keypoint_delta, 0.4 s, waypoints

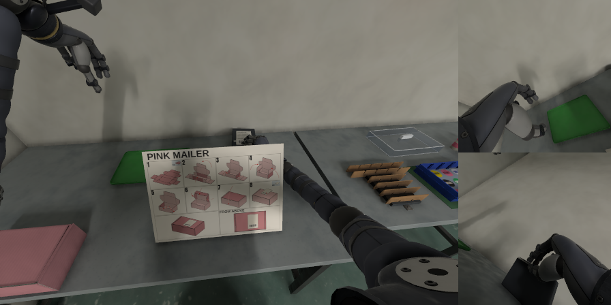R 76 519 650, -64 37 67, -25 -93 27, 0, tips 15 40 124, 24 52 125, 7 53 125, -10 40 63, -21 39 57. L -327 154 452, -4 98 17, 23 18 -96, 52, tips 15 -13 124, 24 -80 125, 6 -80 125, -10 -40 66, -21 -39 59. Base. Head -18 42. Camera 597, 0 66 75, 100 0 0

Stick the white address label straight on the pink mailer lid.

R500486490500501499500501500t502519492i497490496m499490495r500500496l500501497 L500500500499500505501501497t500500500i500500500m500500500r500500500l500500500 B500500500
